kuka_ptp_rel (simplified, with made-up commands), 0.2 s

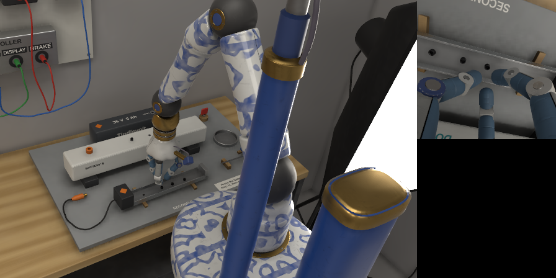R joints -6 27 8 131 -10 23 -57, 391 78 889, 0 0 -100, 18 98 0, 15, tips 0 -15 146, 14 7 146, -13 8 146. Torso joints 581. Base. Camera -475 548 1797, 65 -46 -61, -50 -86 11

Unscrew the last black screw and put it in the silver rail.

PTP_REL {A1 -4.01, A2 -2.36, A3 -4.60, A4 -1.98, A5 6.03, A6 3.95, A7 15.44}
GRIP(14.3)
